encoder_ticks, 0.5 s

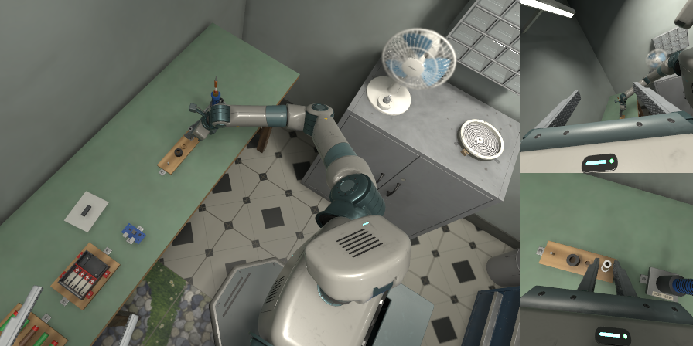R joints 40 49 -53 93 -136 60 32, 703 -364 862, 51 7 -86, 12 -99 0, 33. L joints 49 66 14 126 -47 64 -22, 384 260 1531, 30 -95 -7, -91 -26 -32, 128. Torso joints 821. Base. Camera 218 177 2094, 11 -40 -91, -84 -53 13
2499,2609,1445,3112,497,2728,2414,33,2604,2793,2210,3486,1514,2780,1803,128,821,0,0,2048

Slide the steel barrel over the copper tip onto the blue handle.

2497,2586,1441,3069,487,2704,2399,33,2604,2793,2210,3486,1515,2780,1803,128,821,0,0,2048
